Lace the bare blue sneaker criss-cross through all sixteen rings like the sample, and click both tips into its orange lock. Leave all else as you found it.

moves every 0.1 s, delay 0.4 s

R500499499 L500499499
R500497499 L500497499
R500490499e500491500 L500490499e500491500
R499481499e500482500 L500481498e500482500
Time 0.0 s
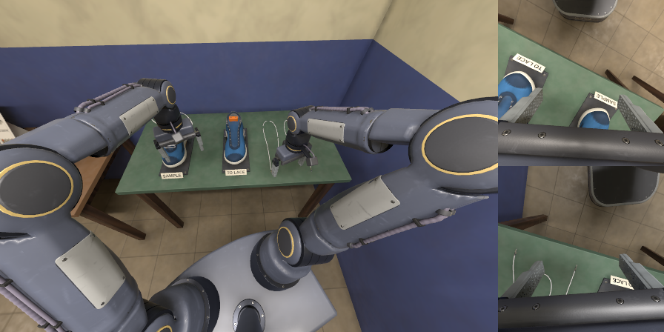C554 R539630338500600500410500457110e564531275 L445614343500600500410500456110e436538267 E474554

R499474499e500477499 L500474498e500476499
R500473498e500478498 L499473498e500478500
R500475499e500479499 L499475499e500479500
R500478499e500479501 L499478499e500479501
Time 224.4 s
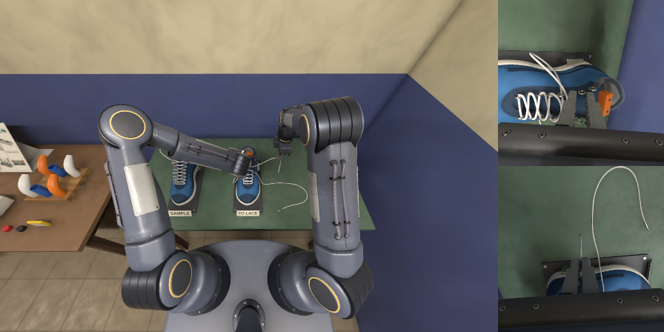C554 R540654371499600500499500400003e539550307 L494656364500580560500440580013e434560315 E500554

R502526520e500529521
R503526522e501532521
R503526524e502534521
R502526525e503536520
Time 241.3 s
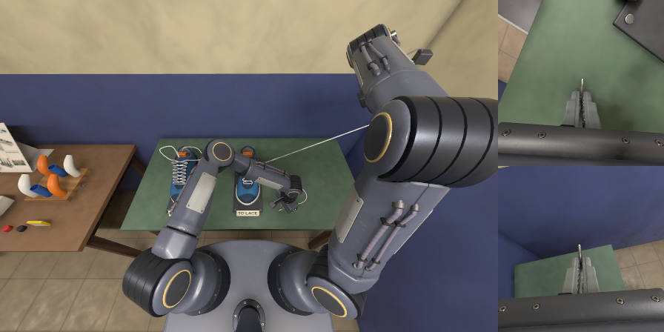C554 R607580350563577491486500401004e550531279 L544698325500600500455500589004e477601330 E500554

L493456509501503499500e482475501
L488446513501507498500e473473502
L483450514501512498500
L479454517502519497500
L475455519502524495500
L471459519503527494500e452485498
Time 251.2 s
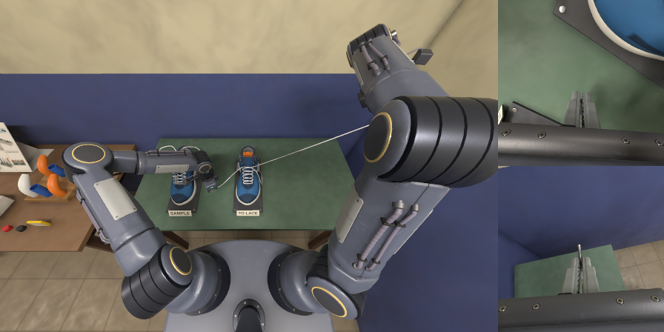C554 R607580350563577491486500401004e551531279 L454688343500600500455500589003e397586310 E500554

L501504499
L500501499
hold
hold
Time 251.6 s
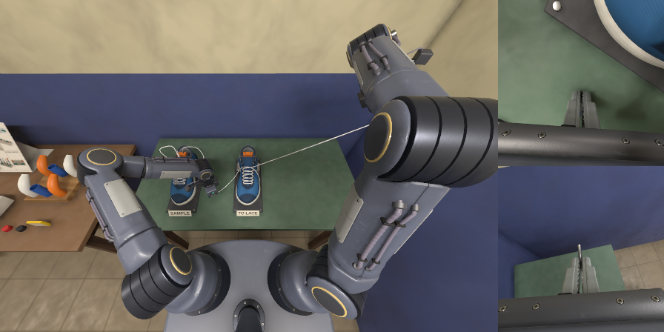C554 R607580350563577491486500401004e551531278 L455697344500600499454500589003e399592313 E500554

hold
L502499500
L508499503
L514499506
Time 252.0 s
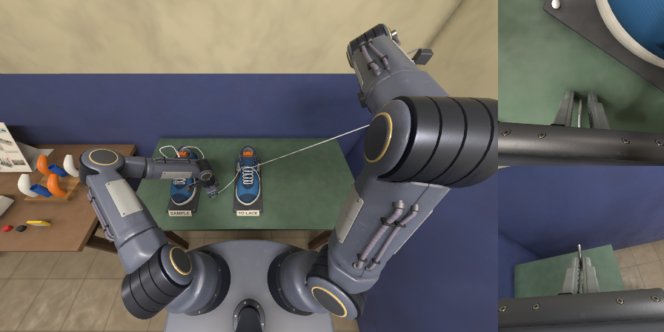C554 R607580350563577491486500401004e551531279 L455697344500600499455501589020e399593313 E500554

L517499508
L516499507
L510500504
hold
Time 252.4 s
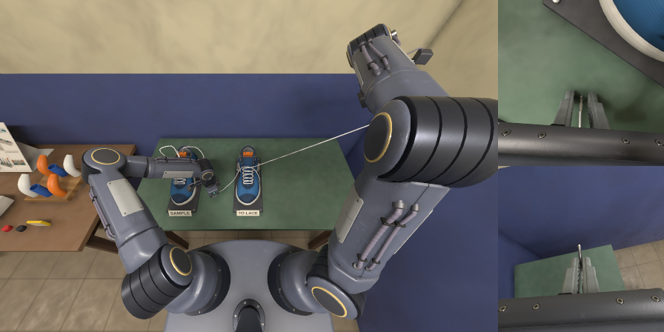C554 R607580350563577491486500401004e551531279 L459697346500600499455501589020e401593315 E500554

hold
hold
hold
hold
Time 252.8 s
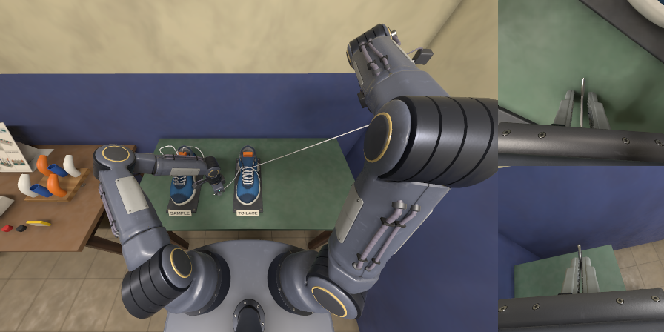C554 R607580350563577491486500401004e551531278 L462697347500600499455501589020e405594318 E500554

L499500500501498500500
L498500501501496500480
hold
L500500500500498500500
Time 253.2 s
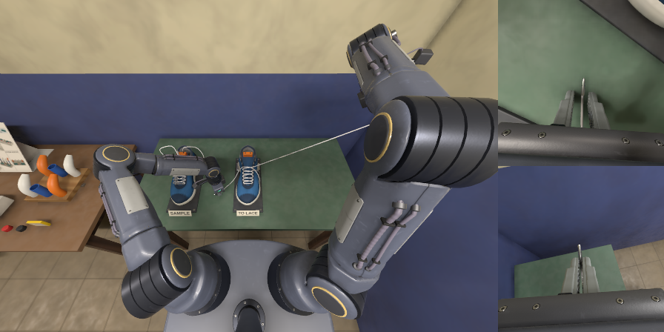C554 R607580350563577491486500401004e551531279 L462697347500600499455501589020e404594318 E500554

hold
hold
L500499499
hold
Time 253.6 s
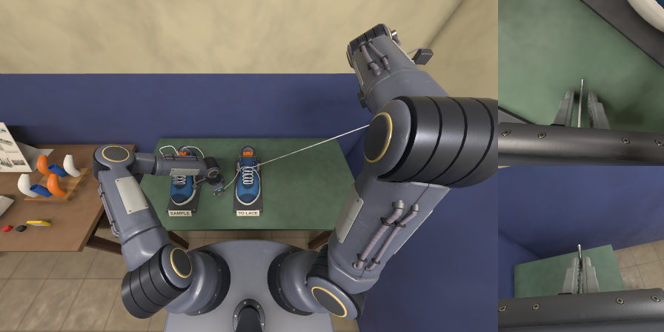C554 R607580350563577491486500401004e551531279 L462698348500600500451500587006e404594318 E500554

hold
L494473497e492484490
L488447495e486466479
L484433495500502501500e487456473
L485436497499504502500e492460474
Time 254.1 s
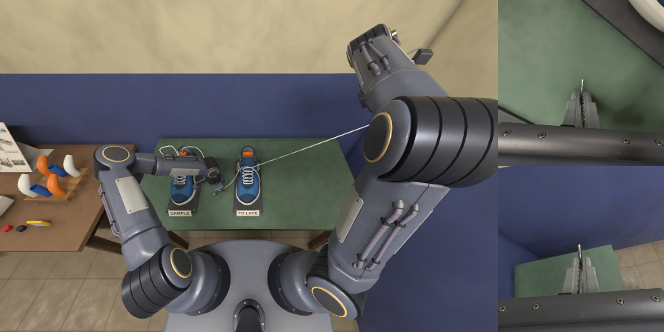C554 R607580350563577491486500401004e551531279 L462698348500600500451500587004e404594318 E500554

L484436500498505503500e496463475
L483436502498507504500e499466476
L482436505498509506500e502469479
L482438507498511507500e505474483
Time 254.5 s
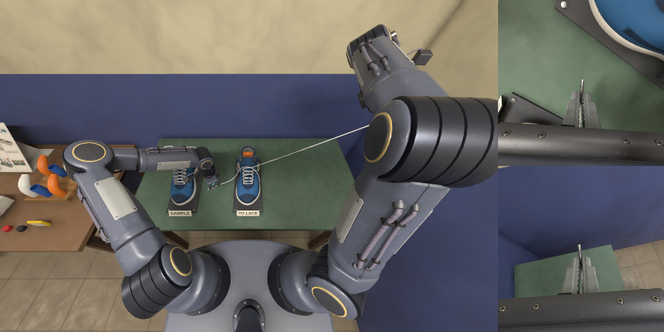C554 R607580350563577491486500401004e551531279 L456674347499600500453499588004e399579308 E500554

L481437510497512508500e508476486
L480437510497513508500e509479489
L478438510497513509500e510481491
L474441508497512510500e510483492
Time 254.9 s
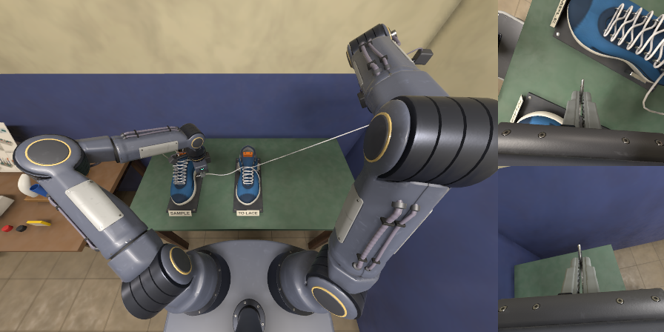C554 R607580350563577491486500401004e551531279 L447645349490599498466498594004e399565298 E500554

L470444505497509511500e510484492
L466447503497507513500e509485491
L461451500498505514500e514481487
L456453498498503516500e519475483
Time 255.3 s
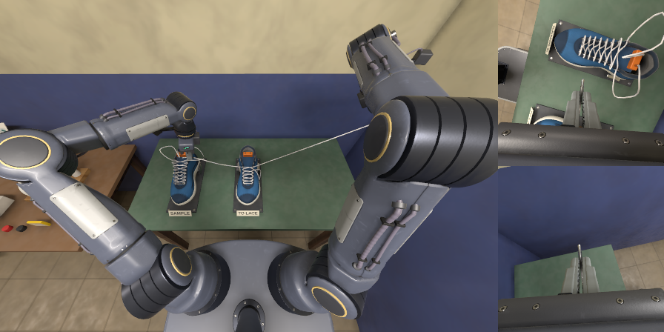C554 R607580350563577491486500401004e551531279 L438620353477597497483499599004e403557294 E500554

L452455495498500516500e519476482
L451458493498499516500e515481484
L451461492498498516500
L453462492499498515500
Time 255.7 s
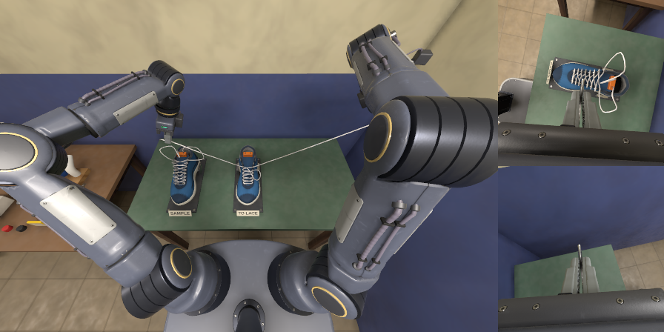C554 R607580350563577491486500401004e551531279 L423602354460592496489500599004e409548287 E500554

L458467493499498512500e506492490
L466473494499499508500
L481483496
L493493498
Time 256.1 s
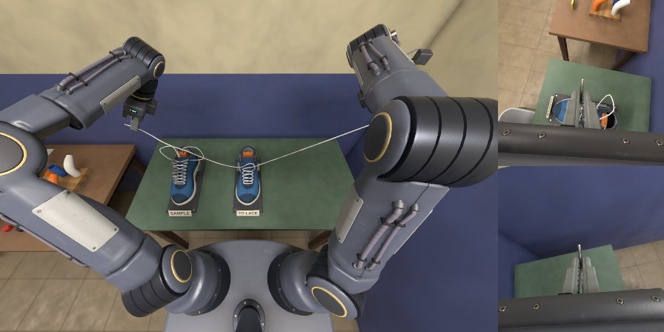C554 R607580350563577491486500401004e551531279 L401584351440580492487500599004e413542281 E500554

hold
hold
hold
hold
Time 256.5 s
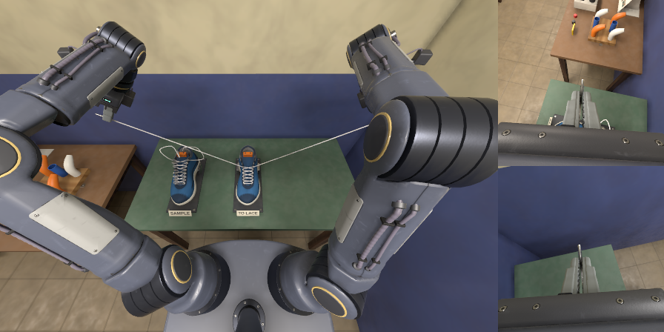C554 R607580350563577491486500401004e551531279 L394579350436577491486500599004e414541279 E500554

hold
R492526498503506506500 L522507496504489494500
R484553496505512513500 L545513493509478488500e510500510
R480568496506515517500 L557516492510473485500
R481566495506515517500e502506513 L556515491510473485500
R479566495507515517500e503506515 L555516490510473485500
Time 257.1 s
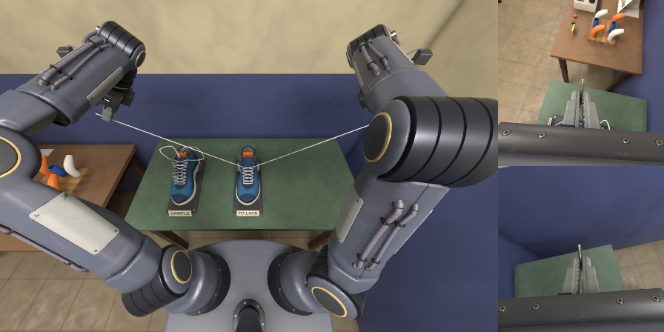C554 R605587350559580490480502402004e551531279 L400581349442581488476497597004e415541280 E500554

R480565495507515517500e505507515 L553516490510473485500
R480565495507515517500e508508517 L552516490510473484500
R481565495507515517500e510510519 L552515490511473484500
R481565495507515516500 L552515490511473484500
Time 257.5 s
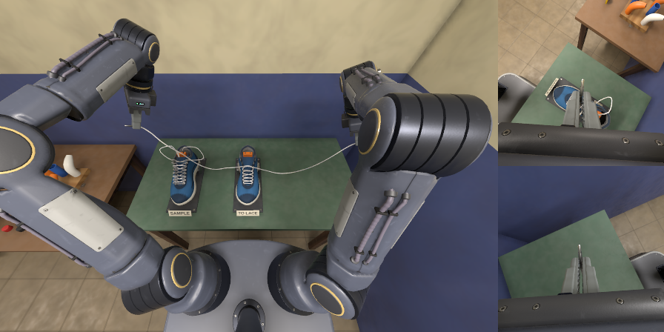C554 R597611348538591487462503408004e552534285 L419586346462591483444492583004e418540282 E500554

R482564495506515516500 L550516490510472485500
R481562494506516516500 L545517491509471486500
R482559494506518514500 L540518494508471489500
R483552491505521511500 L531519499506470493500
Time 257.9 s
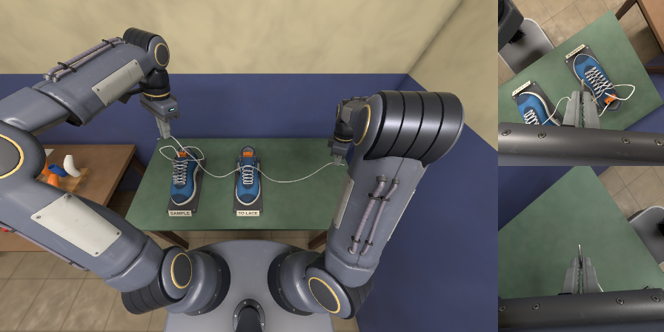C554 R588642346510599491440499420004e555538292 L443594342492599489414498551004e418538277 E500554

R484543489503523508500e508515518 L523520503504470496500
R484535486501527504500 L517522506502468498500
R485527484499530501500 L513523507500467500500
R486521482498532499500 L511523508499467501500
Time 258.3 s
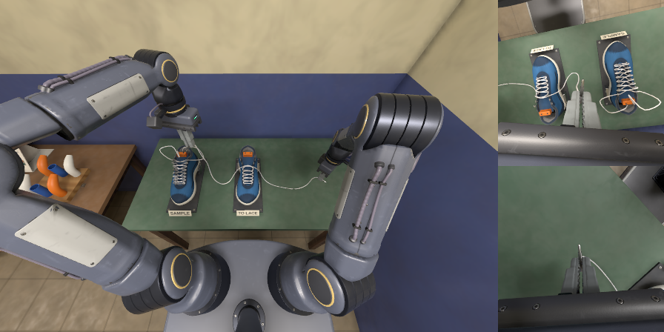C554 R582664344492600497424492436004e563545302 L457600341506600498402506517004e419536272 E500554

R487519481497532499500 L511522507499468501500
R487519479497532499500 L512522506499468501500
R487519479497532498500 L512522505499468501500
R485519480497533498500 L513523504499467501500
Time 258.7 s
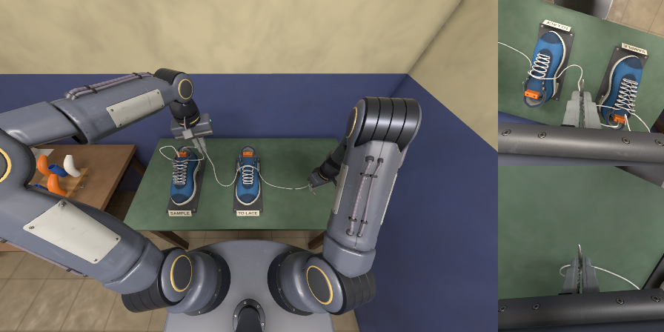C554 R575678337489599501403490479004e561549307 L464611345506600502407507465004e421536276 E500554

R482518482497533498500e484511511 L513522503499468501500
R478517484497533498500e480511511 L514522503499467501500
R475515487498532498500e476511510 L514522502499467501500
R469513492498532498500e469511508 L516523502498468501500
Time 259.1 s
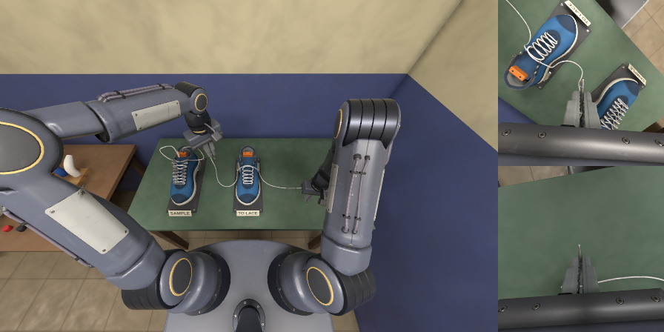C554 R570685330492600501402492520004e557552311 L468620347504600502428504431004e425538283 E500554

R464512496499533497500e459512505 L517522503498469502500
R460511498499533497500e446513500 L520522507499471505500e523511527
R462510499499530497500e442515495 L523522511498474508500
R475509500499519498500e462512497 L527523516496477512500
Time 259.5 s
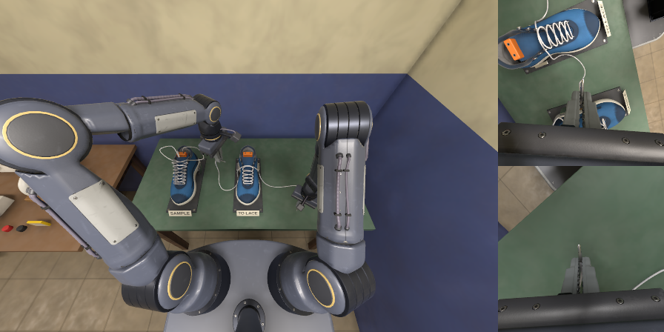C554 R559692325495600501423496563004e547557315 L474630348501600501467501406004e430539290 E500554

R490508500500508499516e488508502 L531524521495480515500
L533524523495484517500
L531523523495487517500
L525522519496490514500
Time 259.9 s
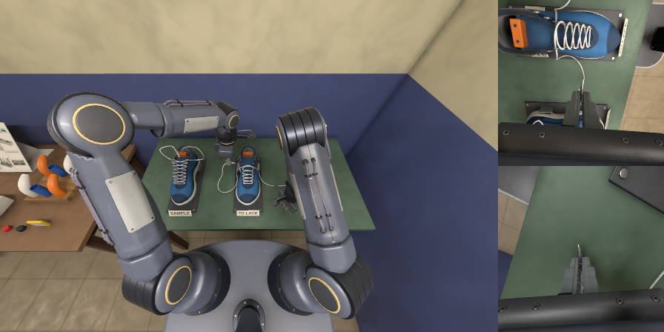C554 R545696325500600500453500588004e527562314 L484639353491599496505496400004e444545303 E500554

L519522514497492510500
L511519508498495505500
L505517503499498502500
L502511501
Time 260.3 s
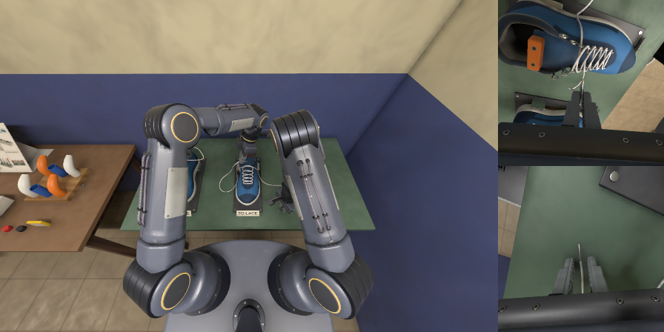C554 R545697325500600500455500589020e527563314 L497650363468593483528492404004e467562317 E500554

R500500499
hold
hold
hold
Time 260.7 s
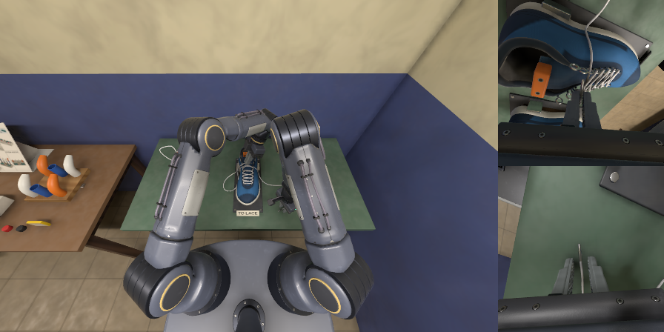C554 R545697325500600500454500589020e527563314 L499656365466592481531492405004e474571321 E500554

hold
hold
R500498499
R500491499 L502500499
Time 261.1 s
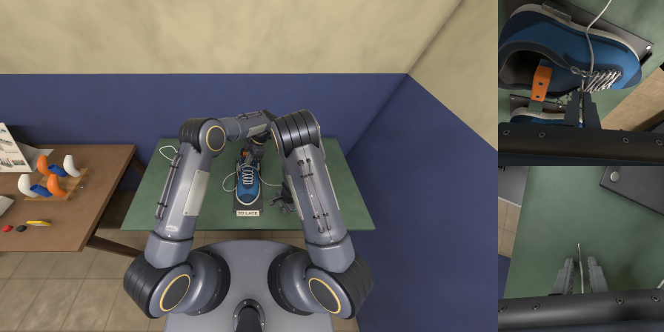C554 R545697325500600500454500589020e527563315 L499656365466592481531492405004e474571321 E500554

R501483498500498500493 L504501500
R505481498500488500500 L505502500
R509483497500478500500 L505502500
R512484496500472500500 L506503501501501497500
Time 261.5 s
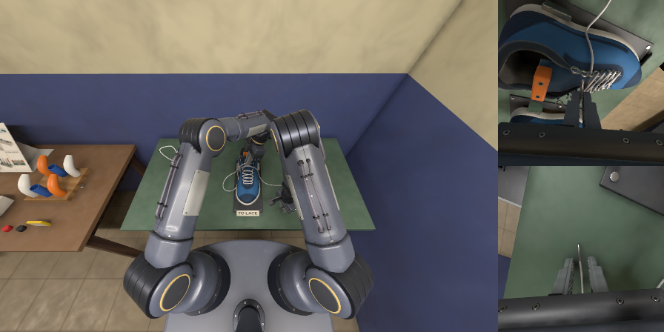C554 R545696325500600500455500589020e526562313 L500656365466592481531492405004e474571321 E500554

R513483496500471500500 L506503501502503494500
R513483496500471500500 L505503501503504492500
R512484496500471500500 L505503501503503492500
R512484496500470500500e511487490 L504502501501502495500
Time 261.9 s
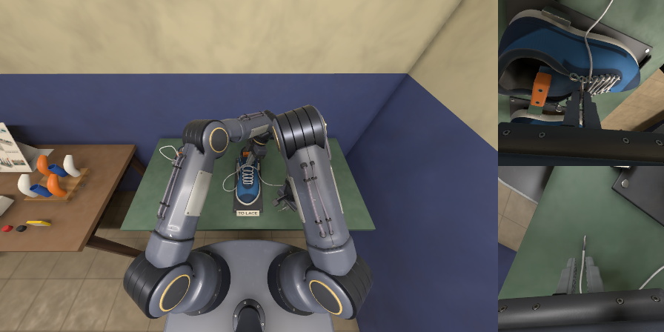C554 R548689324500600500433500574013e529555309 L502658366467593481530491405004e475572321 E500554

R512485496500472500500
R507490497500483499500
R503496499500494499500
hold
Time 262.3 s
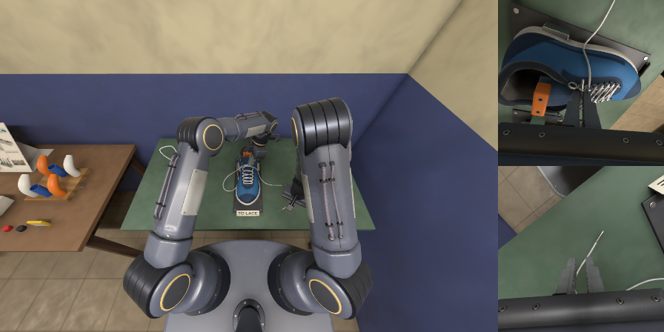C554 R554681322499600500406499535013e536549305 L504659367475596485525491404004e472570321 E500554

R500500499500500500500
hold
R499499499
hold
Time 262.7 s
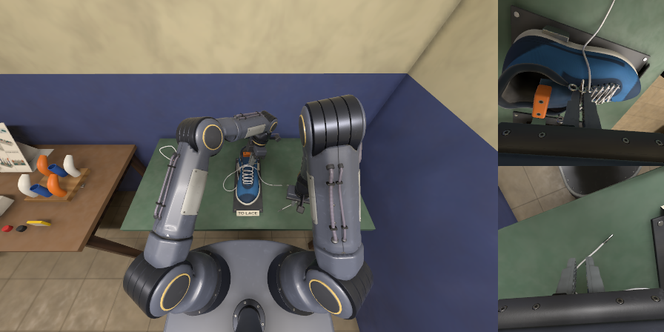C554 R555680322500600500403500525013e537547303 L504659367475596485525491404004e472570321 E500554

hold
hold
R500499500500498500500 L499499499500500500510
R500494503501489501500
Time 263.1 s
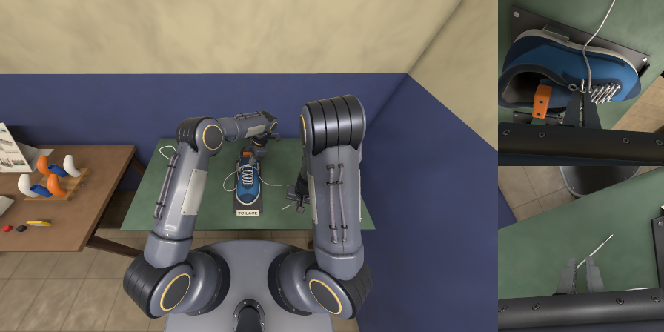C554 R555680322500600500403500525013e537547303 L504659366475596485525491403004e472570321 E500554

R500488507502480503500
R500485509502475504500
R501485510502473503500
R500485510502473503500
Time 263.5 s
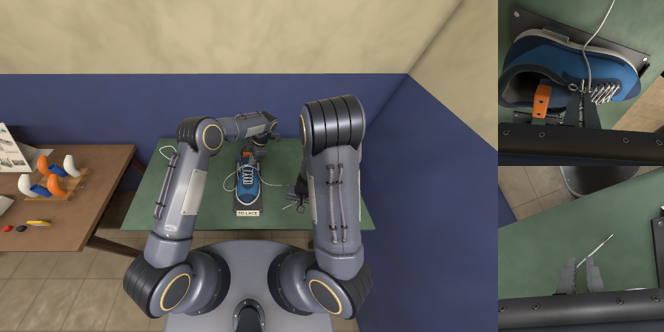C554 R555678323499600501401499515013e538546302 L504659366475596485525491404004e472570321 E500554

R500484510502473503500 L500499499
R500484510502474503500 L500496499
R499485511503474503500 L500492499
R497485514504473502500e510495493 L499487500
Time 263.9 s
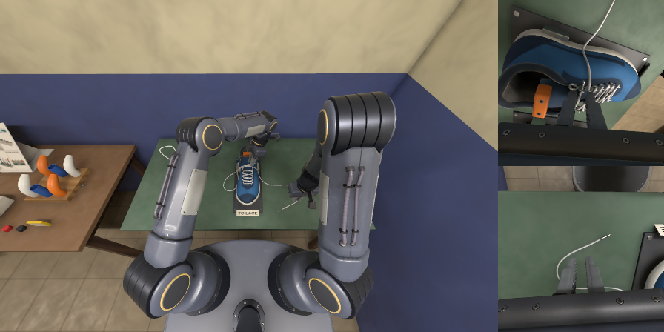C554 R555672328493600502403494476013e546542298 L504659367475596485525491404014e472570321 E500554

R495484518506473500500 L496485499501502499500
R491483523509473499500 L483483495501514495500
R489482527511473498500 L468482490501527491500e454468488
R486482533514474497500 L459481488501534488500
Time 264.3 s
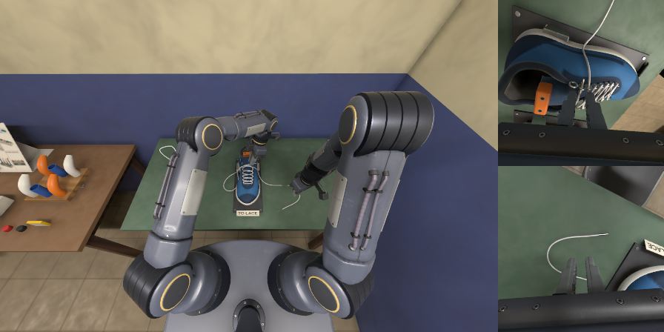C554 R555667332489599503417492446013e552539295 L504656367475596485525491403014e472569320 E500554

R483482536516475497500 L459482488501535488500
R480483538517476497500 L461483489501535489500
R476485535516478497500 L466485490500534491500
R471488531515481497500 L467487491500536492500
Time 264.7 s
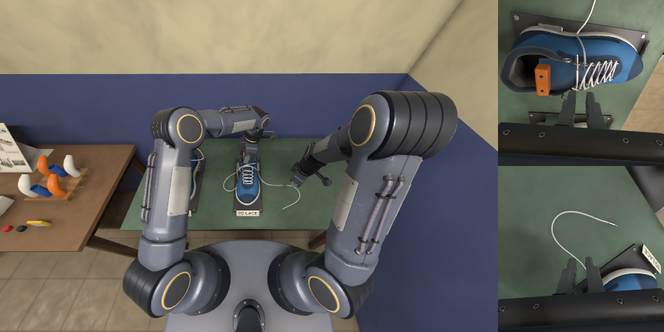C554 R551660344489599513443505418013e554537292 L494650364483598493493492401014e456558316 E500554

R468492525512485498500 L471490493499535494500
R466495518509489498500 L474493495499535496500e469501490
R464498513507492499500 L477495496499536497500
R460502507 L479497497500537499500
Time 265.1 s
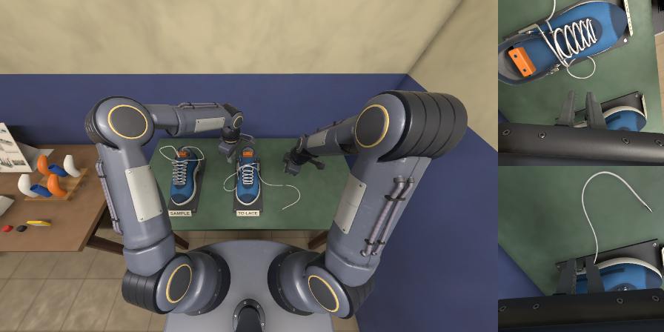C554 R540653360486593533476529407013e556537292 L477643360496600500439498421014e436550306 E500554

R459505503502498500500 L483498498500537500500
R461507501 L484500499500538500500
R467508499 L484500499500535500500
R482505498 L490499499500521500500
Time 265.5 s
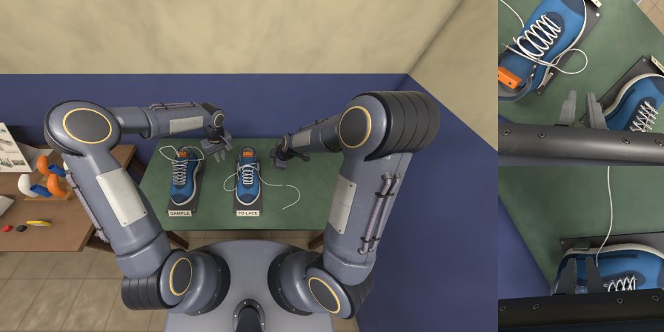C554 R527653365484591538485536408013e549539294 L469641359500600500411500455014e425550302 E500554

R493501498 L497499499500509500500
hold
R501499499
hold
